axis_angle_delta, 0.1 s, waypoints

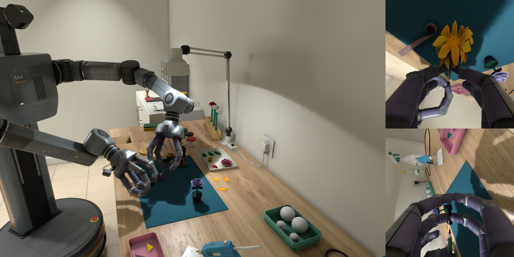R 809 -65 87, 86 2 -50, -50 -1 -86, 0, tips 22 0 168, 22 14 169, -22 10 160, -22 -10 160. L 794 47 112, 8 -49 -87, 99 16 0, 1, tips 22 11 174, 22 -9 174, -22 -39 178, -22 41 178. Camera 1266 -674 599, -41 84 -36, 90 44 1

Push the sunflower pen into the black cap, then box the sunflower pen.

right position: 0.0 1.0 0.2; thumb: 0.0 1.3 -0.9; index: 0.0 -1.5 -0.6; middle: 0.0 -1.0 -0.6; ring: 0.0 1.0 -0.6
left position: 0.0 0.0 0.0; gripper: 0.0; thumb: 0.0 -2.9 -1.7; index: 0.0 4.1 -2.8; middle: 0.0 0.0 0.0; ring: 0.0 0.0 0.0
